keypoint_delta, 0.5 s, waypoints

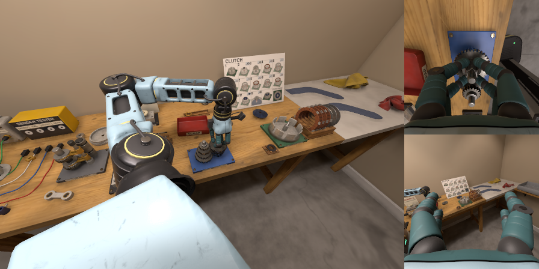R 417 46 -225, 20 7 98, 97 9 -20, 112, tips 19 -66 131, 19 66 131, -19 66 131, -19 -66 131. L 67 417 364, 0 100 0, 27 0 -96, 5, tips 20 10 130, 19 -11 130, -19 -13 130, -19 13 130. Base. Head 59 46. Camera 1395, 0 72 70, 100 0 0

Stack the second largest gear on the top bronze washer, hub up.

R500500500500500500500500500 L500505499502501495498501507t499508501i500493500m500495500r500505500 B500500500
